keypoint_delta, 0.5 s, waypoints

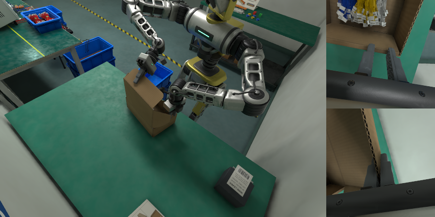R -78 519 547, -45 46 -77, -37 -88 -31, 3. L 109 681 479, 0 100 0, 78 0 63, 22. Base. Camera 787, 7 79 61, 100 -9 0

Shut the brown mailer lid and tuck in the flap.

R510592509472358475492362492 L500506499501500500501500500 B500500500
